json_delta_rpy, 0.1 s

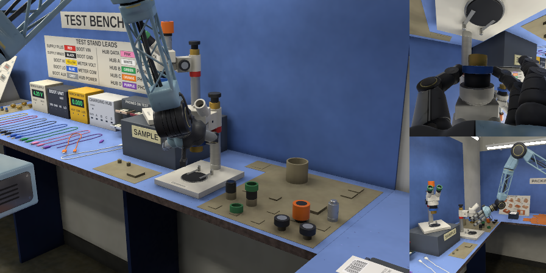R 844 17 153, 82 35 -46, -39 92 1, 58, tips 0 -42 176, 30 95 176, 0 39 178, -30 98 175. Base. Camera -323 -855 599, 78 56 -29, 58 -82 -2

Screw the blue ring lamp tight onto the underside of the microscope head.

{"arm": {"position": {"x": 0.6, "y": -0.3, "z": 0.1}, "rotation": {"roll": -0.1, "pitch": -0.2, "yaw": 5.0}, "grip": 0.28}}
